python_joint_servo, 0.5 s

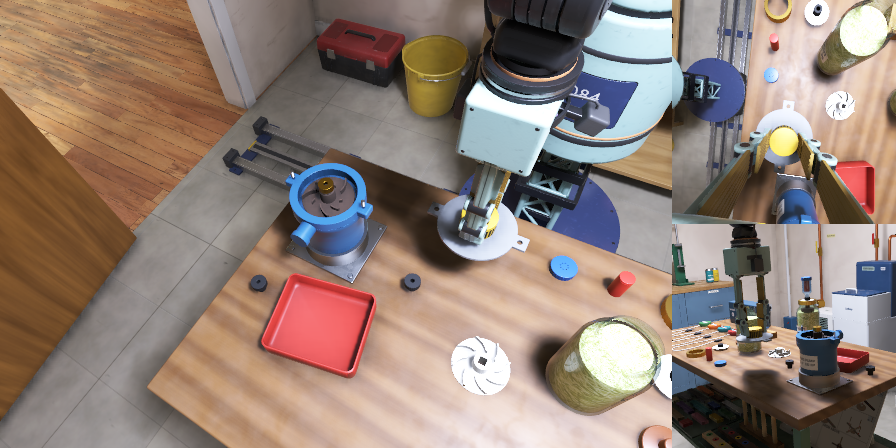R joints 7 30 134 -3 16 86, 566 -76 945, 0 -2 -100, 100 0 0, 51. Torso joints 157. Camera 955 -18 1481, -43 -36 -83, -51 85 -11
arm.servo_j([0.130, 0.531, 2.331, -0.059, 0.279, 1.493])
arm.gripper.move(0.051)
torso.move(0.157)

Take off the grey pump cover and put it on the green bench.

arm.servo_j([0.090, 0.705, 2.373, 0.028, 0.066, 1.449])
arm.gripper.move(0.041)
